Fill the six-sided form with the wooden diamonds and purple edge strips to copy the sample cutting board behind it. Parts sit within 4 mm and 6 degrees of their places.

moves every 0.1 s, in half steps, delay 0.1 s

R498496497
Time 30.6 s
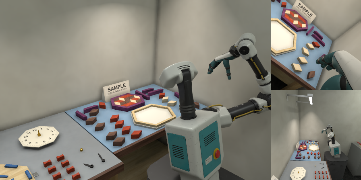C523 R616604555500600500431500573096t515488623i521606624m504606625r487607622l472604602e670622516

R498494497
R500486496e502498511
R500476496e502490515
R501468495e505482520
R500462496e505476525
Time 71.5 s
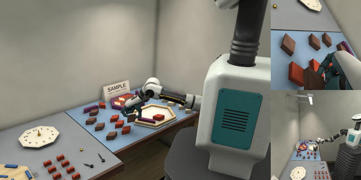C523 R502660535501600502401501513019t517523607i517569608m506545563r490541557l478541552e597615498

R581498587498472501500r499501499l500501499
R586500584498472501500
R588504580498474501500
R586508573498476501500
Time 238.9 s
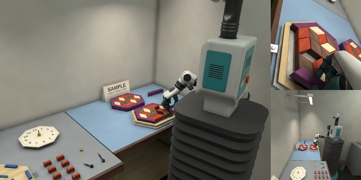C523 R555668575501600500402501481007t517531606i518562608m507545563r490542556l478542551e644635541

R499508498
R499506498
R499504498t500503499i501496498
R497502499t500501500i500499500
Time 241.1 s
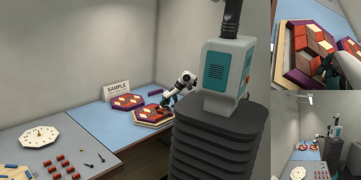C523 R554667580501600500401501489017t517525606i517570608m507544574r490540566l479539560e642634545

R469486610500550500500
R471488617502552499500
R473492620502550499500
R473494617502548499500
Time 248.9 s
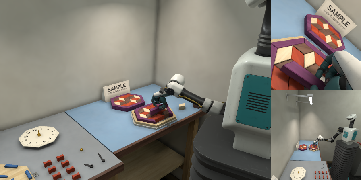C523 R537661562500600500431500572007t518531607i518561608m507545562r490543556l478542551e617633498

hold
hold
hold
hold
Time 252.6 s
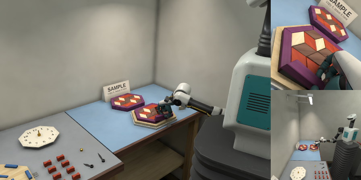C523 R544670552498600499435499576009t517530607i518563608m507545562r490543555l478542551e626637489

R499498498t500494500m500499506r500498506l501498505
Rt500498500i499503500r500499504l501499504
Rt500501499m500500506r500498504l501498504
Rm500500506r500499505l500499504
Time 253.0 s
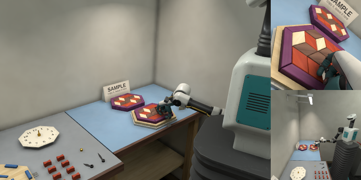C523 R544670552498600499435499576017t517524607i517569608m507544568r490541560l478540555e626637489

Rm500500505
R497492499r500500504l500501503
R505484504500504500500t499492501i499509500m500500502l501500502
R519478517500512500500t499491501i499509499
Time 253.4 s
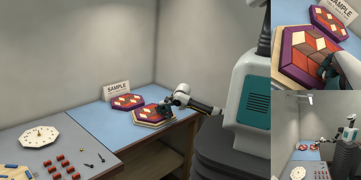C523 R544669552498600499436499577018t517524606i517570608m507544574r490540565l478539559e626636490

R541476534500524500500
R562478554499540498500
R577482569499550498500
R585488575501554497500
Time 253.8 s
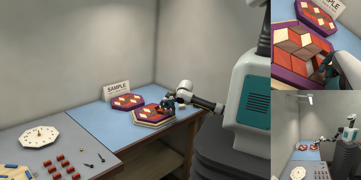C523 R554665560498600499453500588029t516517607i516578607m507544574r490540566l479539559e635630498

R589490578502556499500
R589494578502558499500
R588494576502556499500
R588496576501556497500
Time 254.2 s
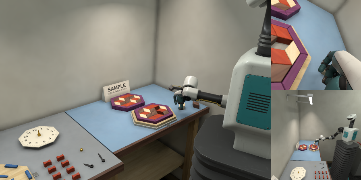C523 R572664577499600500491500600029t516517607i516578607m507544574r490540566l479539559e644620509

R588498576499556498500
R587502579499558498500
R585504575501556497500
R581508571501554497500
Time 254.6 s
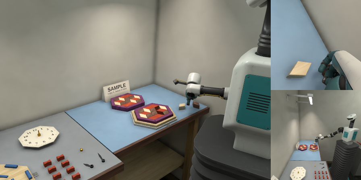C523 R591665593499600499530501595029t516517607i516578607m507544574r490540566l479539559e645613516

R570510561501546497500
R550512543502532499500
R530512524502520499500
R511506507
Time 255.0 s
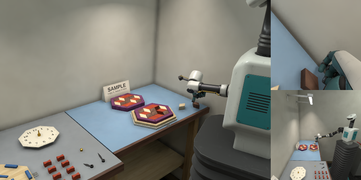C523 R604668604500600500556500583029t516517607i516578607m507544574r490540566l479539559e639613518

R503500501
hold
hold
R498510497
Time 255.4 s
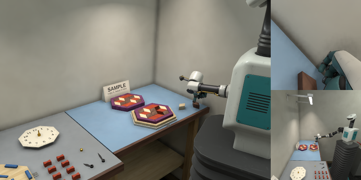C523 R605669605500600500558500581029t516517607i516578607m507544574r490540566l479539559e639613518

R496524498
R496530498
R499526498t501506499i501495500
R501516497
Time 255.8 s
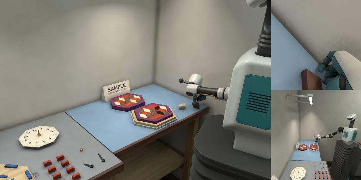C523 R605674605500600500558500581028t516517607i516577607m507544574r490540566l479539559e635616516

R499506498
R499500498i500495501
Rt500501500i500495500
Ri500495500
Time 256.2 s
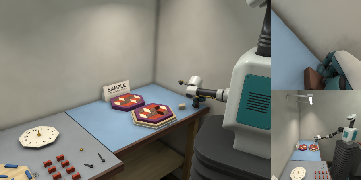C523 R605676605500600500558500581020t517522606i517571608m507544574r490540566l479539559e634617516

Rt499498500i500499499
Rt500501499i501498498m500500498r500500498l500501499
R499488498t500504499i501496498m500500497r500500497l501500497
R499474498t501505499
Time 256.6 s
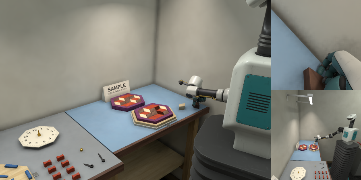C523 R605676605500600500558500581020t516522606i517569607m507544573r490540564l479539558e635617516

R499456498t501506499i501494499m500500497r500500497l501500497
R498446497500498500500m500500497r500500497l501500497
R493444495500492500500t500506499m500500497
R482454492500482500500t500506498i500493498m500500497r500500497l500500498
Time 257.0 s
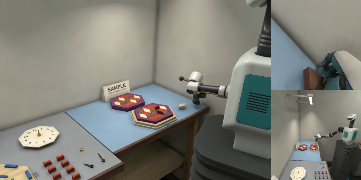C523 R604666605500600500556500583019t517523607i518569608m507544569r490540561l480539555e640612519

R467466487499468498500m500500497l500500498
R453476479497454499500
R444482475498444501500i501493498m500500497r500501498l500501498
R441488474501438502500
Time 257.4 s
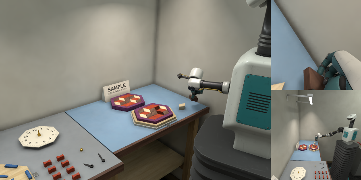C523 R595661602501600500529500596019t517523606i517570608m507544566r490540559l479539553e646608520

R439490475500438500500
R439492475500438500500m500501498r500501499l500501499
R438492476498436501500
R439494475499438503500
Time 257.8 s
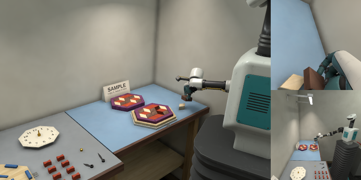C523 R583660597501600500486500599019t517523606i517570608m507545563r490541557l478541551e649605520

R438494476501438502500r499501499l500501499
R437496474501438502500
R437496474500438500500
R438496473500438500500
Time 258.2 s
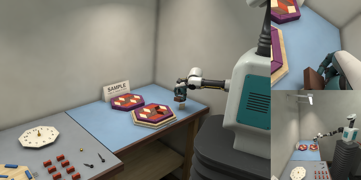C523 R570660592501600500444500583019t517523606i517570608m507545563r490542556l478542551e646607520

R439498475500438500500
R439498475498438501500
R439498475498438501500
R438498473501436502500
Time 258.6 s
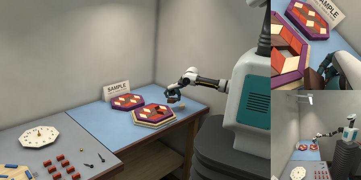C523 R558660588500600500415501552019t517523606i517570608m507545563r490542556l478542551e637611521

R438502473501436502500
R438504473500438500500
R439504475500440500500
R442506476502440499500
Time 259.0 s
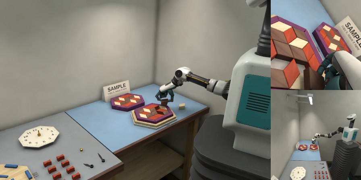C523 R545662583500600500401500511019t517523606i517570608m507545563r490542556l478542551e621615521

R453508479502450499500
R467508482500464500500
R481508488501478502500
R494504494
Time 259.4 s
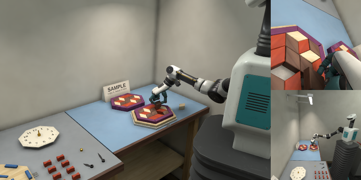C523 R537664580500600500401500483019t517523606i517570608m507545563r490542556l478542551e607614522

R501500497500498500500
hold
R501496497
hold
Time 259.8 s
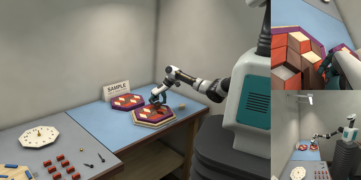C523 R537665580500600500402500482019t517523606i517570608m507545563r490542556l478542551e606614522

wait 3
R502496496
hold
R502496496
hold
hold
R502496496
R502496496500498500500
R502498496
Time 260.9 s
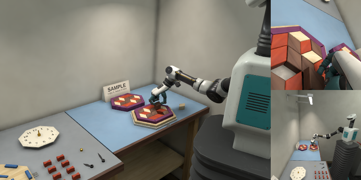C523 R538665580500600500402500482019t517523606i517570608m507545563r490542556l478542551e607614522

R501502497
R502504496
R501504497
R501504497
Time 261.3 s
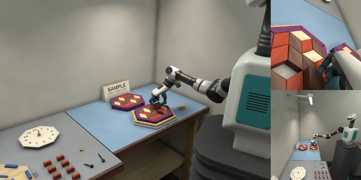C523 R538666580500600500402500481019t517523606i517570608m507545563r490542556l478542551e606614521

R501504497
R502504496
hold
hold
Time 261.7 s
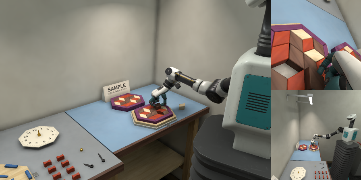C523 R538668580500600500402500481019t517523606i517570608m507545563r490542556l478542551e606614521

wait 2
R501498497
R501502497
R501504497
R502504496
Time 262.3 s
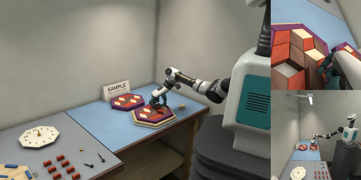C523 R538669580500600500402500481019t517523606i517570608m507545563r490542556l478542551e605614521

R501502497
R501500497t500504499i501494498r500501500
R500498496t500501500i500498500
R500498496t500499500i500501500r500499500
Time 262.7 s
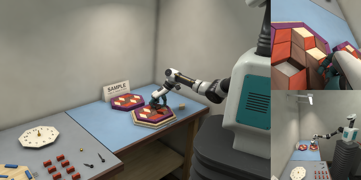C523 R538670580500600500402500481019t517523607i517570608m507545563r490542556l478542550e605615521

R501498497t500496500i500503500r500499500
Rt498495500i499505499
Rt497494500i499506499m500499505r500499504l501498502
Rt499497500m500498507l501498505
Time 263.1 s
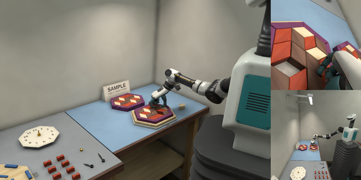C523 R538670580500600500402500481025t516519607i516574608m507545563r490542556l478542550e605615521

Ri500502500m500498508r500499507l500499504
R502494496m500500506l500499506
R501490497m500501504r500500504
R511486503500504500500r500500502l501499504
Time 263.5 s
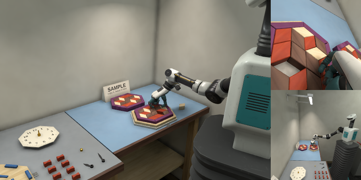C523 R538670580500600500402500481028t515517607i516577608m507543572r490540563l478539557e605614521

R529480511500508500500m499500502r500500502
R559480521500516500500
R585482534500524500500
R604488544500530500500r500500501
